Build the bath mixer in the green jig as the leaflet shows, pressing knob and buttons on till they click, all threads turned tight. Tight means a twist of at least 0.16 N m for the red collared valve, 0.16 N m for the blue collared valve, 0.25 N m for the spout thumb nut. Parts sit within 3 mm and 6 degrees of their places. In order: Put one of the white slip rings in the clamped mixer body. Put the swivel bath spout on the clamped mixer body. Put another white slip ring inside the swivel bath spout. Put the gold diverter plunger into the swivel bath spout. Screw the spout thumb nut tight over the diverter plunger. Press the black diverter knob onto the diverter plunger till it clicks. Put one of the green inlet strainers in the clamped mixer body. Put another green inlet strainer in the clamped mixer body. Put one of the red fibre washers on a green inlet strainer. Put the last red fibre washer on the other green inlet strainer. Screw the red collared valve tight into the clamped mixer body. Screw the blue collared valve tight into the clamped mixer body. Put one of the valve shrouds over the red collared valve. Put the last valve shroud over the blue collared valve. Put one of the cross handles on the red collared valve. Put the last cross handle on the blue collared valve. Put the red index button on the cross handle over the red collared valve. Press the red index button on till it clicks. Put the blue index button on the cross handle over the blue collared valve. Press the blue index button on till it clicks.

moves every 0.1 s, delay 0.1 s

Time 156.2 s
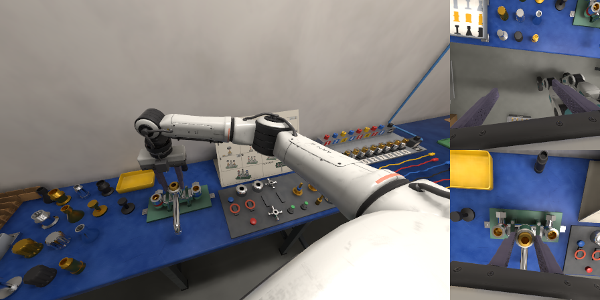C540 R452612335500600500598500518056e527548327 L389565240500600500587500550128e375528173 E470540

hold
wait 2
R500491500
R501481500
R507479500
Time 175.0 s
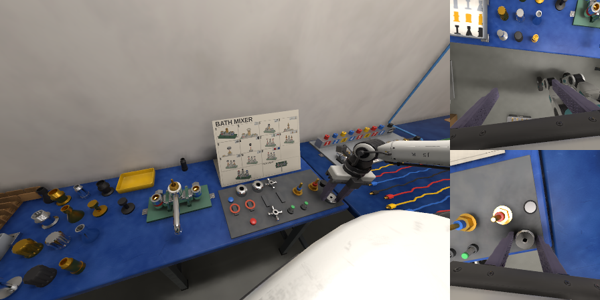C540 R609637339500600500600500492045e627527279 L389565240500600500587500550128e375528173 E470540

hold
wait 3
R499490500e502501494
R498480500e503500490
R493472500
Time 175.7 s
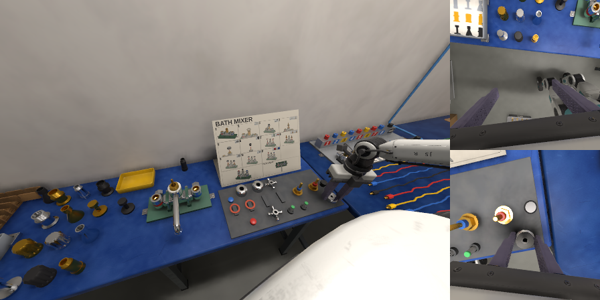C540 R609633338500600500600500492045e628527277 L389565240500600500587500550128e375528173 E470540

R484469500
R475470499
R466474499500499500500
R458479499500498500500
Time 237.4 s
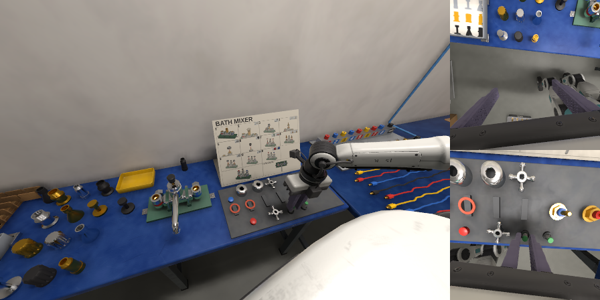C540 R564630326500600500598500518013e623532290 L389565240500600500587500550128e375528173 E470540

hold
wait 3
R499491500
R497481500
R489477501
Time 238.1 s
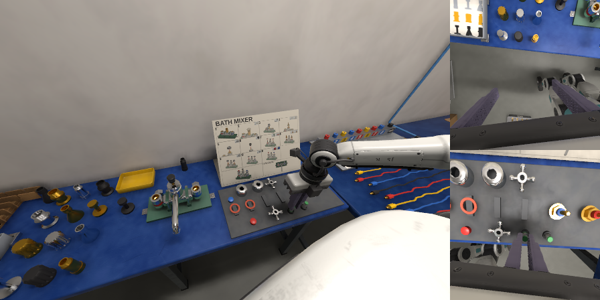C540 R563626325500600500598500518013e623531289 L389565240500600500587500550128e375528173 E470540

R479477501
R467478501
R458478502
R453480502
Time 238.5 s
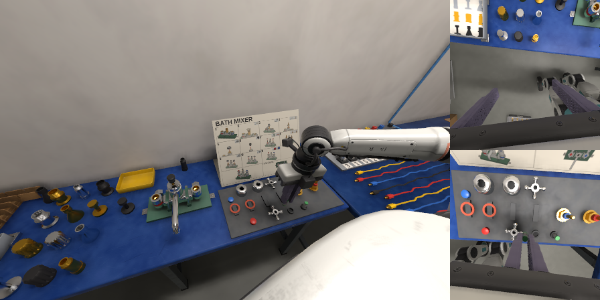C540 R550616326500600500598500518013e618536298 L389565240500600500587500550128e375528173 E470540

R451482502e467514541
R450483502
R450482502
R450483501
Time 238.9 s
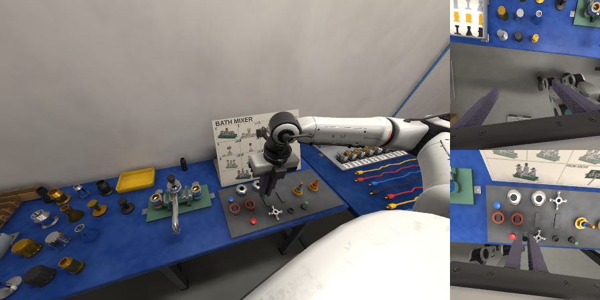C540 R528608327500600500598500518013e602541316 L389565240500600500587500550128e375528173 E470540

R450483501
R450484501
R450483502
R450483502
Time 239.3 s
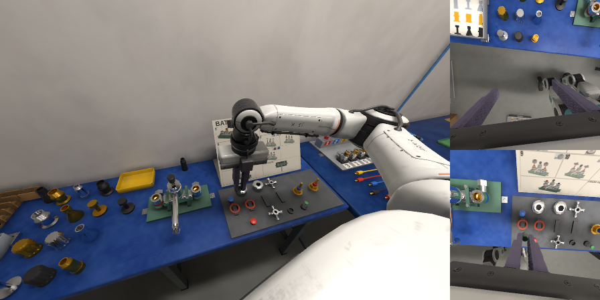C540 R506601328500600500598500518013e580543328 L389565240500600500587500550128e375528173 E470540

R450483502
R450483502
R450483502e448490506
R450483502e449488502
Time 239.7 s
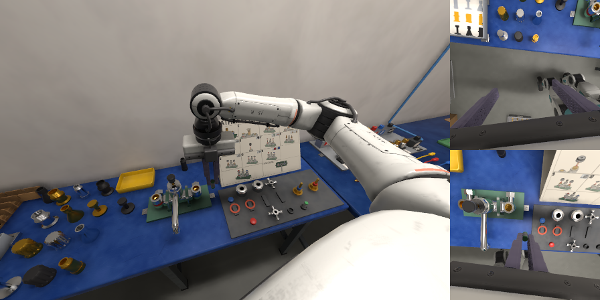C540 R483593329501600500598500518013e557540333 L389565240500600500587500550128e375527173 E470540

R450484501e452486499
R450484501e453482496
R451483502e452478491
R451484502e453479487
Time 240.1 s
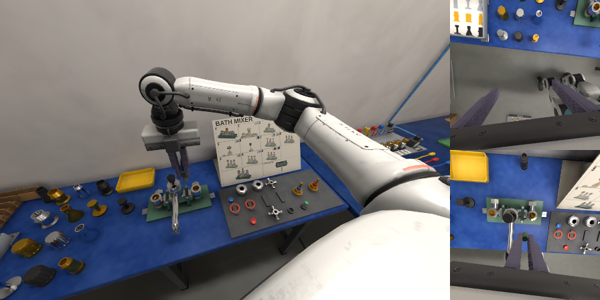C540 R461585329501600500598499518013e535531331 L389565240500600500587500550128e375527173 E470540

R453489502
R457494502
R463502502
R470512502
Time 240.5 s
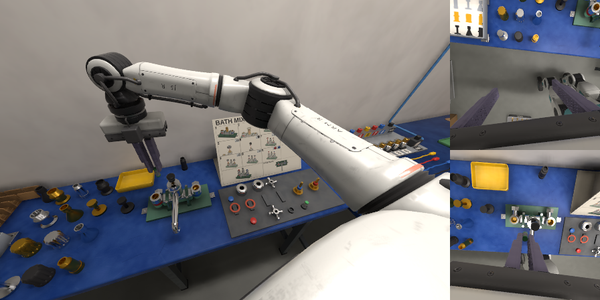C540 R440584324501600500598499518013e514529317 L388566234500600500587500550128e373529167 E470540

R476520502
R484529502
R491536501
R496538501
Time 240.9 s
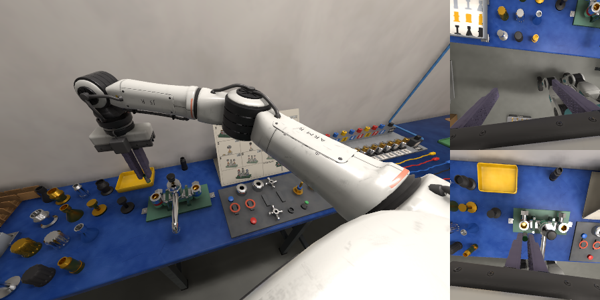C540 R433596325500600500598500518013e506534313 L388566234500600500587500550128e373529167 E470540

R499536500
R500531500
R500525501
R500518501
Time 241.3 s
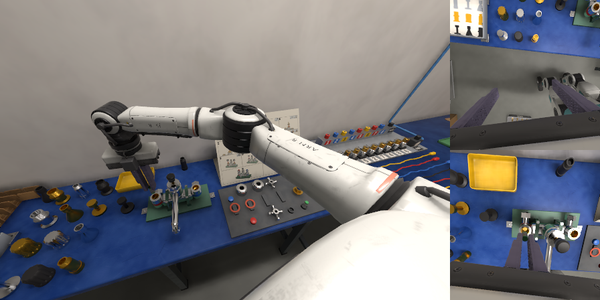C540 R432610325500600500598500518013e506541313 L387566234500600500587500550128e373529167 E470540

R500511500
R500505500500500500500
hold
hold
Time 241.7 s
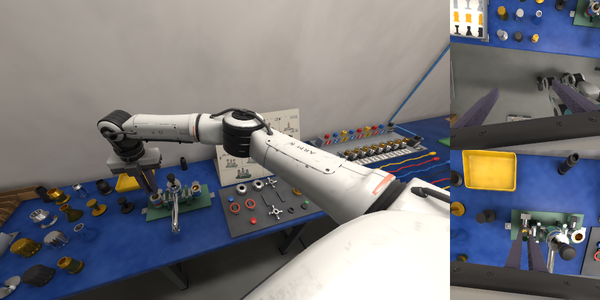C540 R432613325500600500598500518013e506543313 L387566234500600500587500550128e373529167 E470540

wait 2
R500501500
R500502500
R500504500
R500506500
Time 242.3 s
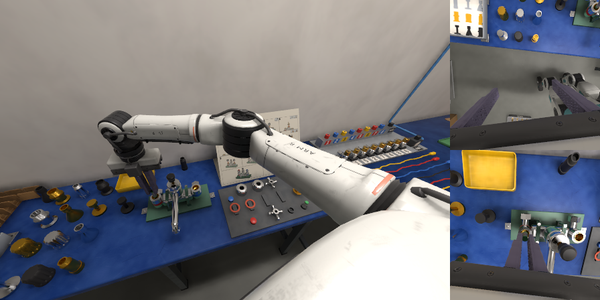C540 R432614325500600500598500518013e506543313 L387566234500600500587500550128e373529167 E470540

R500506499
R500506499
R500505500
R500505501
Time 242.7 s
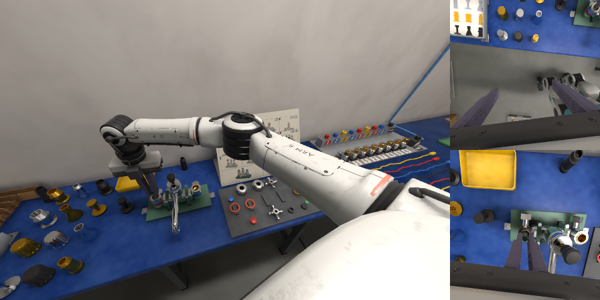C540 R432616325500600500598500518013e506545313 L387566234500600500587500550128e373529167 E470540

R500505500
R500506500
R500506500
R500506500
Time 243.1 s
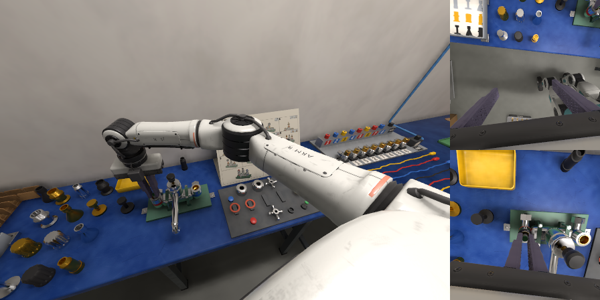C540 R432619325500600500598500518013e506546312 L387566234500600500587500550128e373529167 E470540

R500505500
R500504500
hold
hold
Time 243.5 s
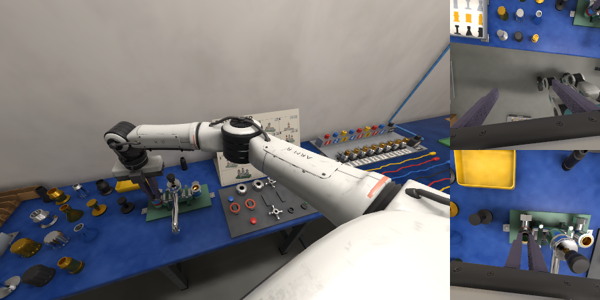C540 R432620325500600500598500518013e506547312 L388566234500600500587500550128e373529167 E470540

R500501500500500500516
hold
hold
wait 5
R500490501
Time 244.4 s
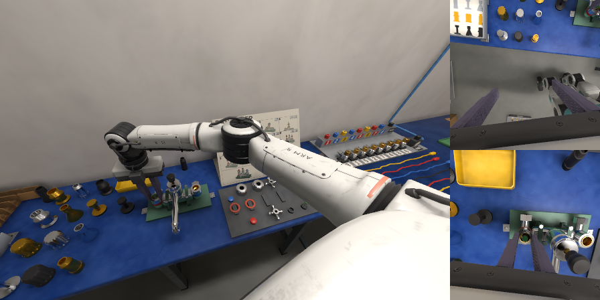C540 R432621325500600500598500518029e506547312 L387566234500600500587500550128e373529167 E470540

R500479501
R500468500
R500462499
R500459499
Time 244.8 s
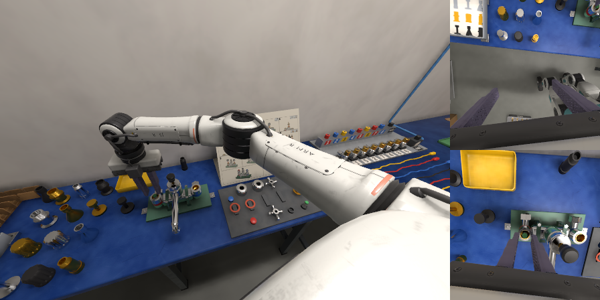C540 R432610325500600500598500518029e507540313 L387566234500600500587500550128e373529167 E470540

R501459500
R507464500
R514470500
R523479500
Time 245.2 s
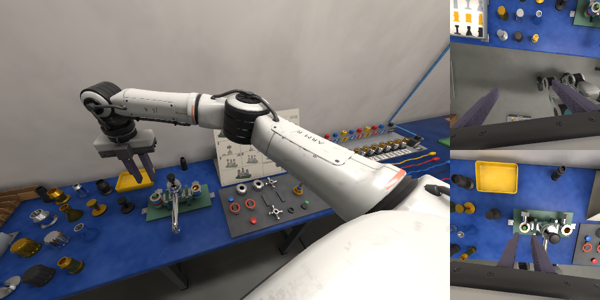C540 R434593325500600500598500518029e510532315 L387566234500600500587500550128e373529167 E470540

R532486500
R541494500
R547501500
R550507500
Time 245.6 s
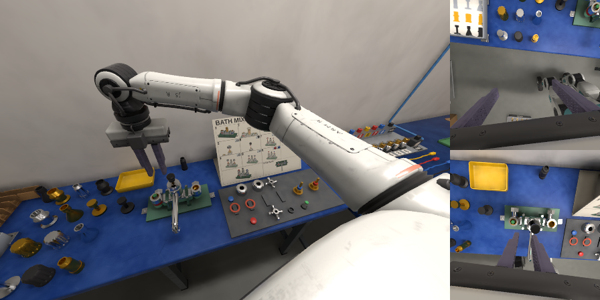C540 R450588325499600501598500518029e527532323 L388566234500600500587500550128e373529167 E470540

R551510500
R552511500
R552511499
R552511499
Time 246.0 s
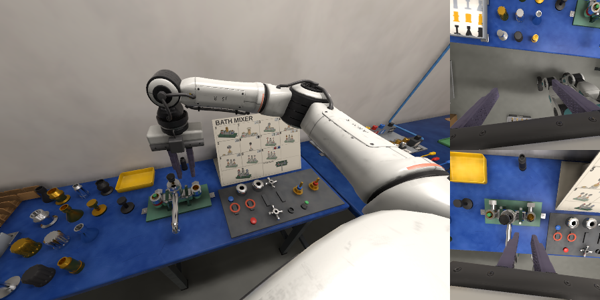C540 R472592325499600501598501518029e550535327 L387566234500600500587500550128e373529167 E470540

R551512500
R551512500
R552511500
R552511500
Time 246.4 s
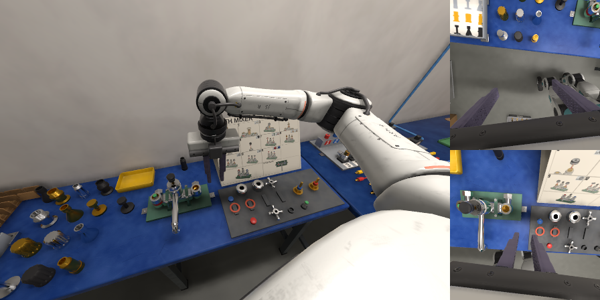C540 R495597324499600501598501518029e573538324 L387566234500600500587500550128e373529167 E470540

R551511500
R551511500
R552510500
R551510500
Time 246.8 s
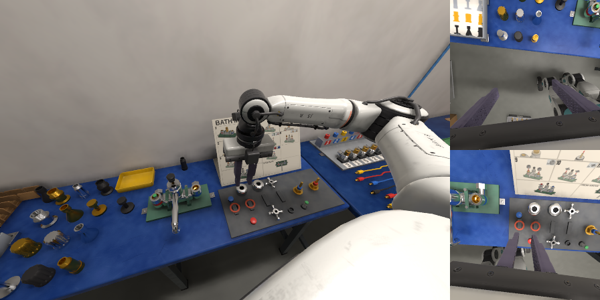C540 R518601324499600500598501518029e595539314 L387566234500600500587500550128e373529167 E470540

R551510500
R551511500
R551510500
R551510500
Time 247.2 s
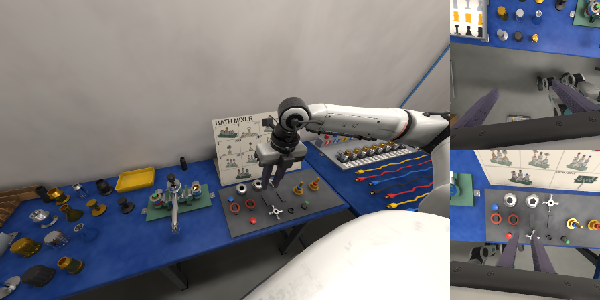C540 R541606324499600500598501518029e614538296 L387566234500600500587500550128e373529167 E470540

R551511500
R549512500
R547513500e517494463
R540514500
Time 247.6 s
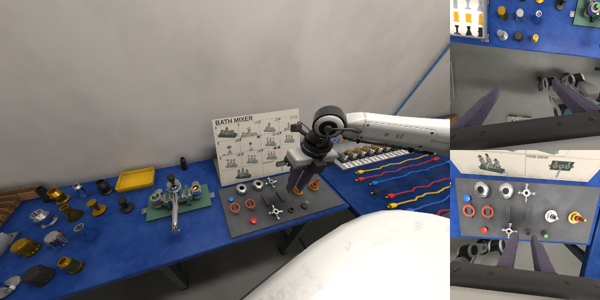C540 R563611324500600500598500518029e624534278 L387566234500600500587500550128e373529167 E470540

R532516500
R523518500
R513518500
R506515501
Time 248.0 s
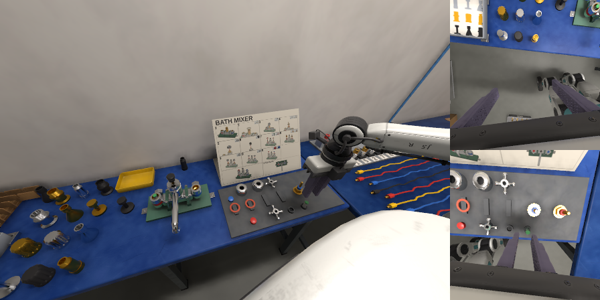C540 R575618324500600500598500518029e626532271 L387566234500600500587500550128e373529167 E470540

R501511500
hold
R500501500
hold
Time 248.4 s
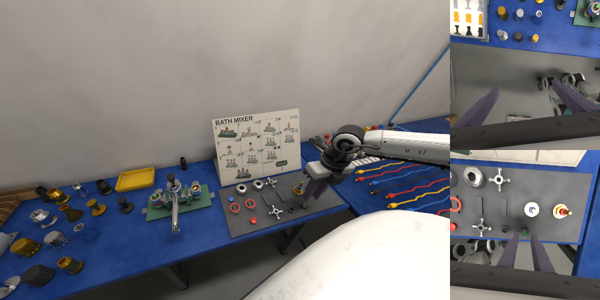C540 R576622324500600500598500518029e626532272 L387566234500600500587500550128e373529167 E470540

hold
R500507500
R500514500
R500517500
R499516500
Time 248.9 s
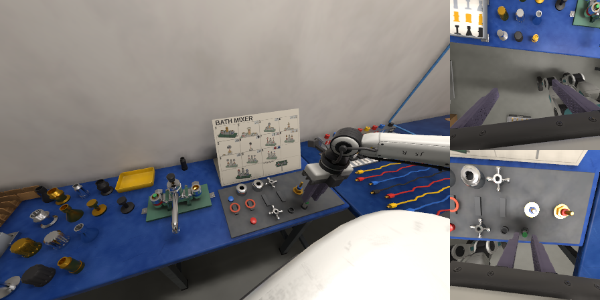C540 R576626324500600500598500518029e625532274 L388566234500600500587500550128e373529167 E470540

R499512500
R500508500
R500504500
hold
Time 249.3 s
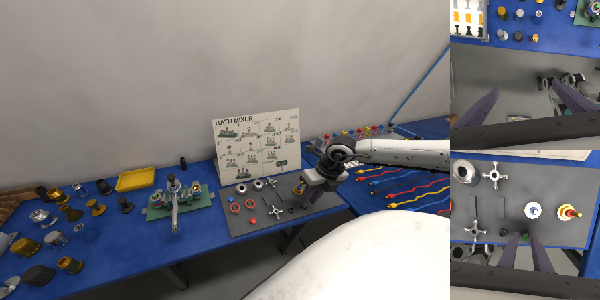C540 R576631324500600500598500518029e625532276 L388566234500600500587500550128e373529167 E470540

R500500500
hold
R500500500500500500482
hold
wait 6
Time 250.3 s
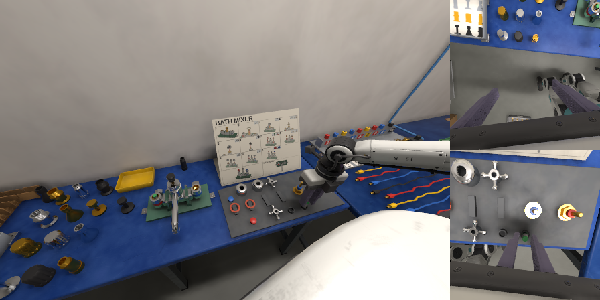C540 R576631324500600500598500518013e625532276 L387566234500600500587500550128e373529167 E470540

hold
hold
R500491500
R497482501
R488479501
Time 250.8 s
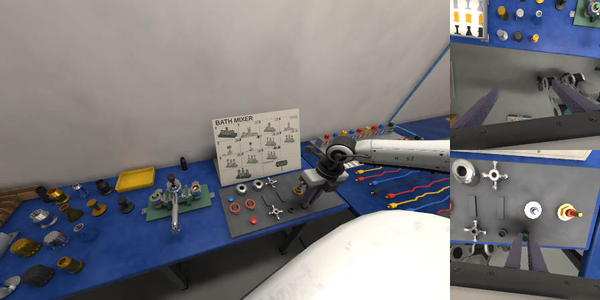C540 R576629324500600500598500518013e625532275 L388566234500600500587500550128e373529167 E470540

R478480502500501500500
R465483504500503500500
R455485504500504500500
R449488505500505500500
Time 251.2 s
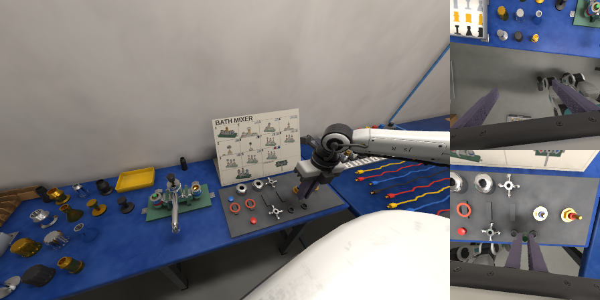C540 R564620325500600500599500515013e621535284 L387566234500600500587500550128e373529167 E470540

R447490505499507500500
R447491505499508500500
R447491505500507500500e465507543
R447491505501507501500
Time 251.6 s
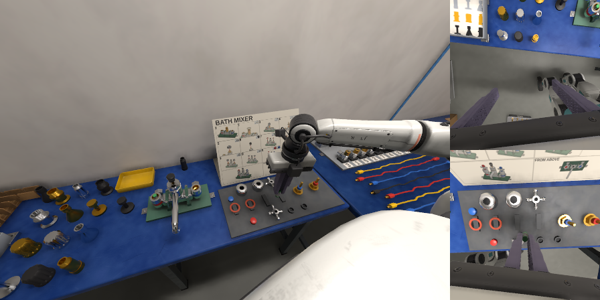C540 R541616327500600500600500505013e608540303 L387566234500600500587500550128e373529167 E470540

R447490505501508501500
R447491505500508500500
R446491506500507500500
R447491505500507501500
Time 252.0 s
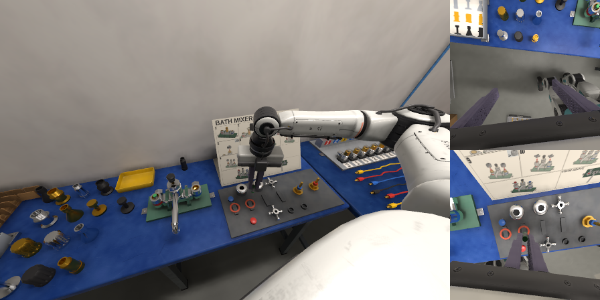C540 R517612330501600500600499493013e587542318 L387566234500600500587500550128e373529167 E470540

R447491505500507501500
R447491505500507501500
R447492505500507501500e448495513
R449494505501507501500
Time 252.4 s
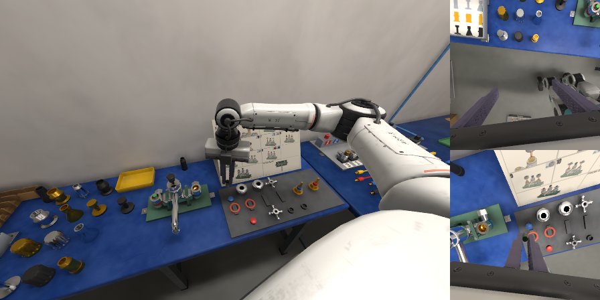C540 R493608332500600499598499482013e565541326 L387566234500600500587500550128e373530167 E470540

R453495505501506501500
R459499504
R466503503500501500500
R477509503
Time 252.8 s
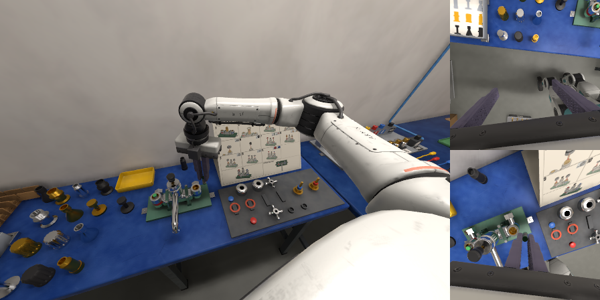C540 R474606334501600500597499475013e546541327 L388566234500600500587500550128e373529167 E470540

R486514502501501501500
R494514501
R499511500
R500506500
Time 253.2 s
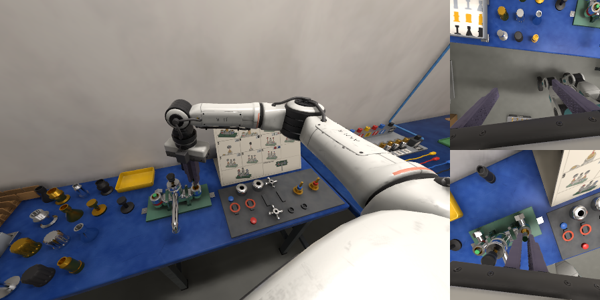C540 R468611335500600500597500474013e543543327 L388566234500600500587500550128e373529167 E470540

hold
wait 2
R500500500
R500501500
R500504500
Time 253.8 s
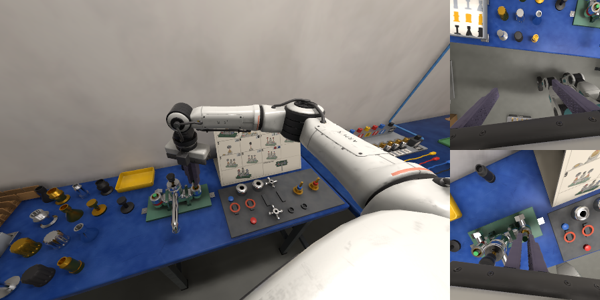C540 R468612335500600500597500474013e543544327 L387566234500600500587500550128e373529167 E470540

R500505500
R500505500
R500506500
R500506500
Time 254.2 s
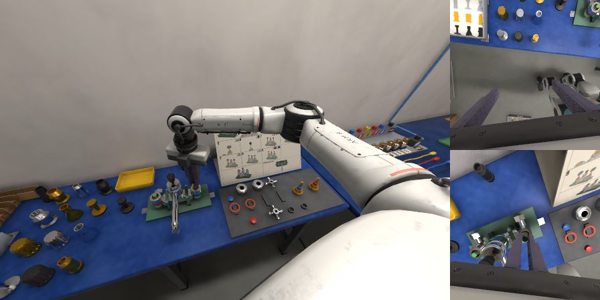C540 R468615335500600500597500474013e543545327 L387566234500600500587500550128e373529167 E470540

R500506500
R500506499
R500506499
R500505500
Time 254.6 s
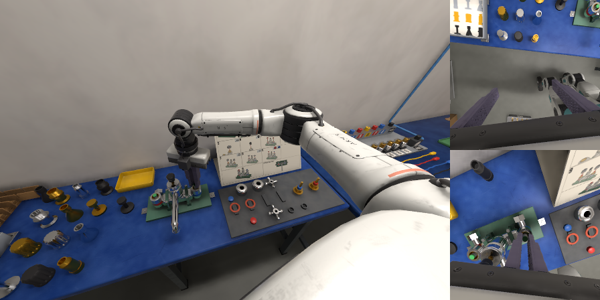C540 R468618335500600500597500474013e543546326 L387566234500600500587500550128e373529167 E470540

R500505501
R500506500
R500505500
R500503500
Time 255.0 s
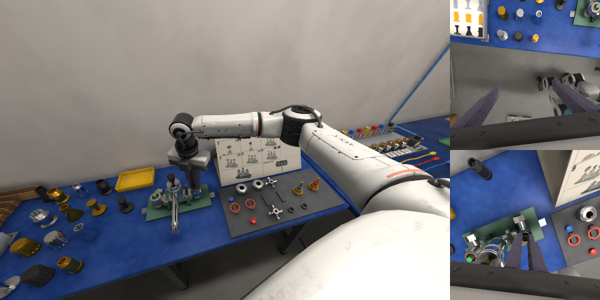C540 R468620335500600500597500474013e543547326 L387566234500600500587500550128e373529167 E470540

hold
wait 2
R500500500500500500540
R500500500500500500540
R500500500500500500540
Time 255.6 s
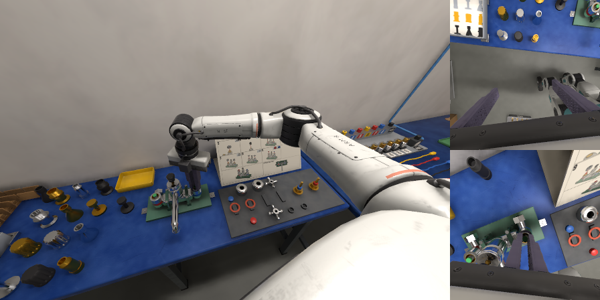C540 R468620335500600500597500474021e543547326 L387566234500600500587500550128e373529167 E470540

R500500500500500500535
hold
hold
hold
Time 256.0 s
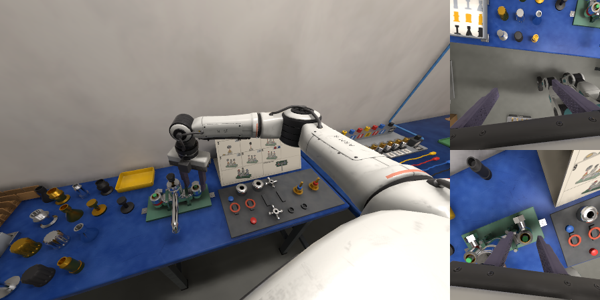C540 R468620335500600500597500474056e543547326 L387566234500600500587500550128e373529167 E470540

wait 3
R502491500
R504482499500499500500
R512481496500497500500
R521485493500495500500
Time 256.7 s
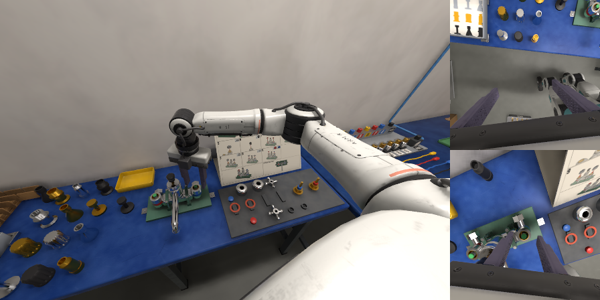C540 R471614334500600500597500476056e546544327 L387566234500600500587500550128e373529167 E470540

R529492491500490500500
R534499489499485500500
R537504488499482499500
R537508488500482499500
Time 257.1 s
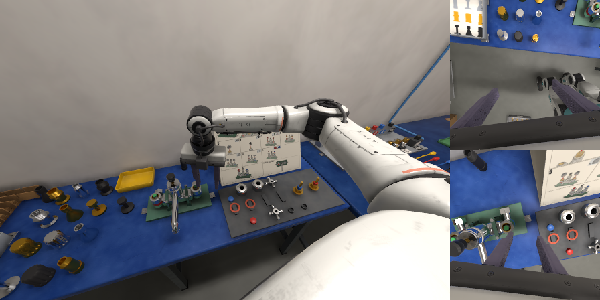C540 R485613329500600500600500497056e560544327 L388566234500600500587500550128e373529167 E470540

R537511488500483500500
R536513488499483500500
R533515489499486499500
R528517491500490499500
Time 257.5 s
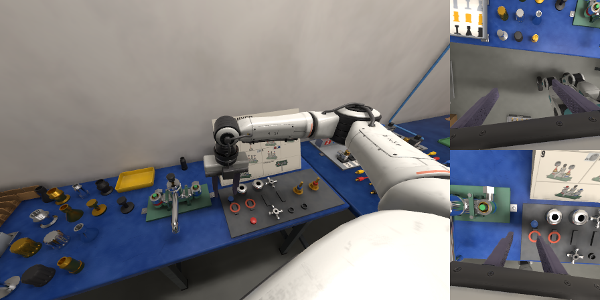C540 R501619324499600500598500522056e576545323 L388566234500600500587500550128e373529167 E470540

R520518494500494499500
R511519496
R505516498
R501511500
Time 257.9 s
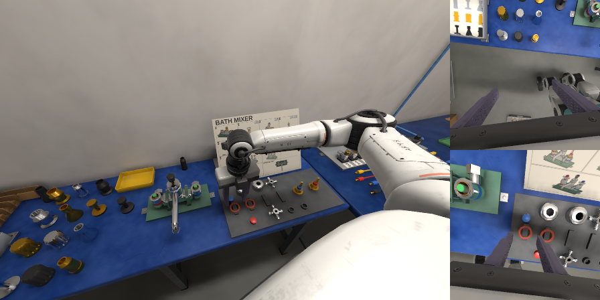C540 R507626322500600500596500527056e581548321 L387566234500600500587500550128e373529167 E470540

hold
R500501500
hold
hold
R500507500
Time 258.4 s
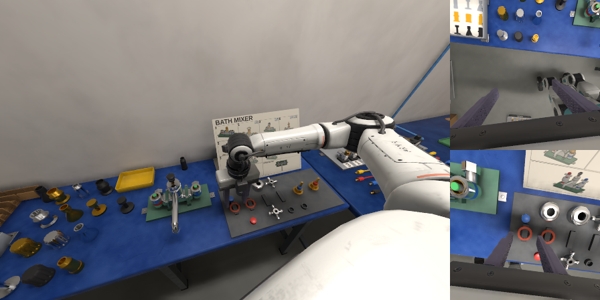C540 R507628322500600500596500527056e581548321 L388566234500600500587500550128e373529167 E470540

R500514500
R500517500
R500516500
R499513500
